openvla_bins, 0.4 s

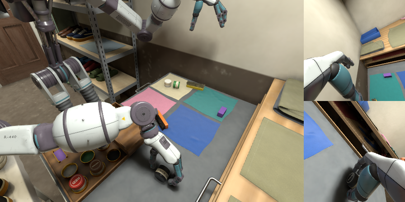R 43 269 566, -12 88 46, 83 34 -44, 66, tips 21 15 153, 30 101 155, 5 101 155. L 276 -381 740, 19 78 59, -94 -4 34, 119, tips 21 14 152, 30 -130 154, 6 -130 154. Base. Camera 606, -2 -77 -64

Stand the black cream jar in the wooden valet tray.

129 127 131 84 110 151 142 128 128 128 128 128 128 128 128 128 128 128 128 128 128 128 255 128 128 128 128 128 128 128 128 128 128 128 128
